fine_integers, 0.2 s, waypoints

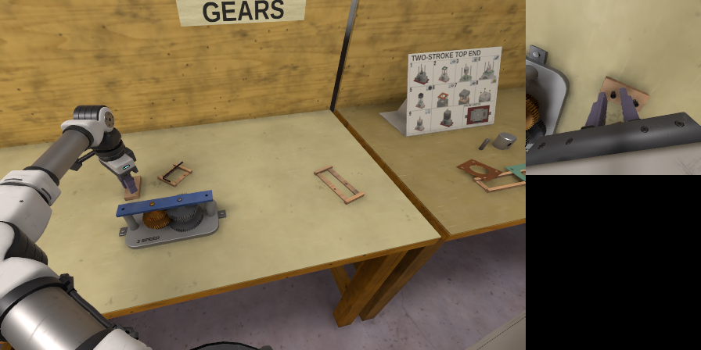R 868 136 35, 0 1 -100, 87 50 1, 24. Base. Camera 246 -32 556, 67 -28 -68, -39 -92 0
86777,13616,3522,-15735,-27187,-121,2400,0,0,0

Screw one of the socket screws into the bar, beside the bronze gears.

86780,13591,3521,-15742,-27185,-114,61,-22,17,0
